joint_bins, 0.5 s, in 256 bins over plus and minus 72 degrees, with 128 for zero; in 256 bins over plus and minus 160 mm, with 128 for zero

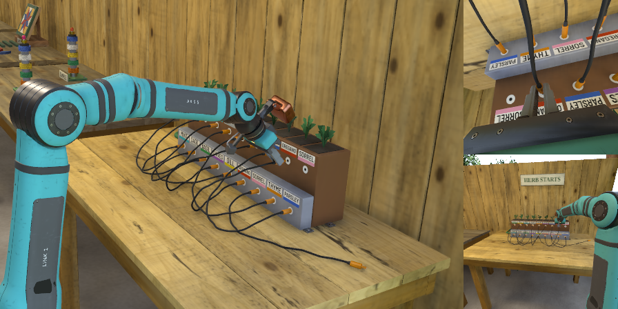R joints -20 3 99 -14 38 21, 795 224 990, 65 7 -75, -11 99 0, 12. Base. Camera -48 -1141 1547, 43 84 -32, 90 -44 5

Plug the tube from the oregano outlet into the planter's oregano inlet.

129 130 126 128 127 127 1 128 128 128
